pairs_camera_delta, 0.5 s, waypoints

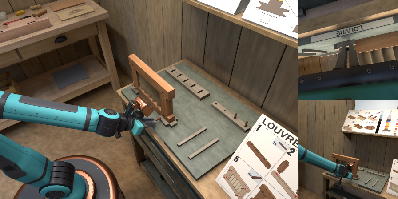R 12 96 920, 74 6 67, -53 -56 63, 7. Base. Camera 771, -9 -71 -70

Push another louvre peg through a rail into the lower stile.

position x=+18 y=-8 z=+8 rotation rx=+0.2 ry=+0.3 rz=-0.3 grip=-7 | base forward=+0 left=+0 turn_left=+0.0
